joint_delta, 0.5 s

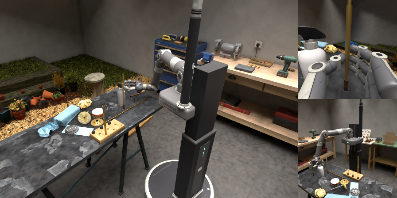R joints 20 84 2 77 -42 -100 139, 757 38 127, 62 79 1, 79 -62 -1, 7, tips 0 -16 175, 30 13 178, 0 14 178, -30 14 178. Torso joints 895. Base. Camera -718 991 1024, 66 -56 -51, -64 -77 3

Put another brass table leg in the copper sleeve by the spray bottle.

R500503500497500502499507t500496500i500504500m500504500r500504500 B500500500
